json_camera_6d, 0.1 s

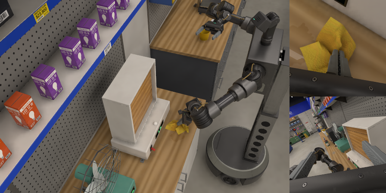R 376 -379 1780, -66 63 -41, -71 -36 60, 110. L 243 192 2050, -50 54 68, 7 -75 66, 2. Camera 2572, -6 -66 -75
{"right": {"position": [0.376, -0.379, 1.780], "rotation": [-0.231, -0.691, -0.685, -0.710, -0.361, 0.604], "gripper": 0.110}, "left": {"position": [0.243, 0.192, 2.050], "rotation": [-0.865, -0.373, -0.335, 0.069, -0.752, 0.656], "gripper": 0.002}}

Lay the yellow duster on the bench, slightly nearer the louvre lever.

{"right": {"position": [0.376, -0.379, 1.781], "rotation": [-0.232, -0.691, -0.684, -0.711, -0.360, 0.604], "gripper": 0.110}, "left": {"position": [0.255, 0.164, 2.073], "rotation": [-0.864, -0.389, -0.321, 0.095, -0.751, 0.653], "gripper": 0.000}}
